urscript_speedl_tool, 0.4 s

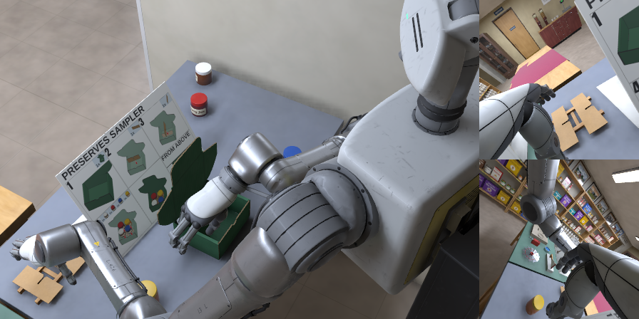R -92 1057 690, -28 96 -6, -75 -26 -61, 67, tips 12 10 134, 26 93 135, 6 94 135, -11 43 71. L -462 1242 734, 3 100 3, 86 -1 -51, 104, tips 7 27 125, 25 -130 123, 7 -131 122, -11 -130 120. Base. Camera 1354, 0 76 66, 100 0 0

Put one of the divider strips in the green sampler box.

speedl(in_tool([-0.005, -0.052, 0.041, 0.10, -0.19, 0.68]), a=5) # right
rq_move(165) # right
set_thumb([0.004, 0.029, 0.000]) # right
set_index([0.000, -0.036, 0.000]) # right
set_middle([0.000, -0.033, 0.000]) # right
set_ring([0.000, 0.000, 0.000]) # right
speedl(in_tool([-0.046, -0.104, 0.108, 0.00, 0.00, 0.00]), a=5) # left
rq_move(0) # left
set_thumb([0.003, 0.008, -0.004]) # left
set_index([0.000, 0.004, 0.005]) # left
set_middle([0.000, 0.010, 0.008]) # left
set_ring([0.000, 0.005, 0.004]) # left
set_base([0.000, 0.000, 0.000])
